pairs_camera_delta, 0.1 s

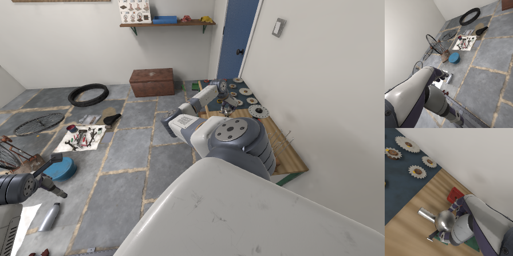R 235 -113 845, -1 66 75, 99 -8 9, 33, tips 15 14 124, 15 81 125, 6 43 68, -10 40 60, -21 40 55. L -526 227 491, 0 66 75, 88 36 -32, 96, tips 15 12 123, 21 -106 124, 4 -106 125, -13 -107 122, -28 -104 102. Base. Head -61 49. Camera 663, 0 -66 -75

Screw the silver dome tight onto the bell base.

R: rotation rx=-0.5 ry=+19.5 rz=+22.2 grip=-15 thumb thumb_x=+2 thumb_y=+11 thumb_z=-1 index index_x=+0 index_y=-13 index_z=-1 middle middle_x=+0 middle_y=+0 middle_z=-2 ring ring_x=+0 ring_y=+0 ring_z=-2 little little_x=+0 little_y=+0 little_z=-1 | L: position x=+0 y=+0 z=+0 | base forward=+0 left=+0 turn_left=+0.0 | head pan=+0.1 tilt=+0.0
